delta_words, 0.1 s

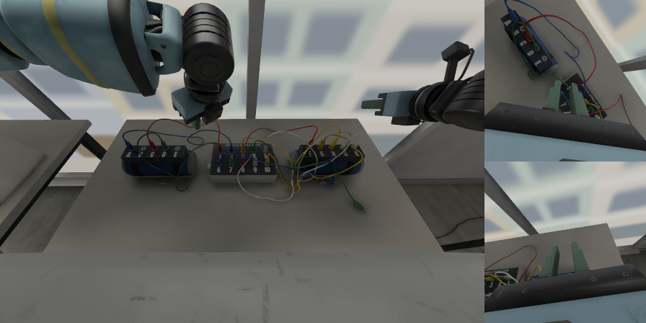R 350 260 378, -6 58 81, 100 0 8, 25. L -107 277 327, -28 90 33, 74 -1 67, 18. Base. Head 0 54. Camera 1303, 0 81 59, 100 0 0

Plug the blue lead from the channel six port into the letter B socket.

R up 1 tipaway 0 L right 55 down 4 near 12 tipnear 5 ccw 12 tipright 6 B500500500
